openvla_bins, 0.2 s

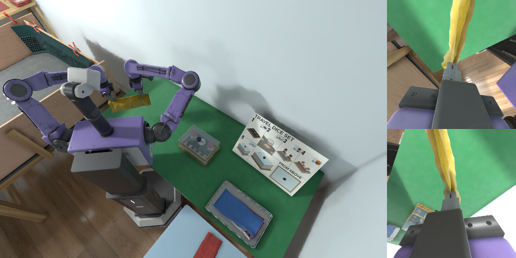R -321 -219 1211, 4 53 84, -18 -83 53, 2. L -504 -185 1200, 5 54 84, 18 82 -54, 2. Base. Camera 1146, -4 -54 -84

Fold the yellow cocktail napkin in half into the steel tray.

128 128 128 128 128 128 11 128 128 128 128 128 128 11 95 126 150
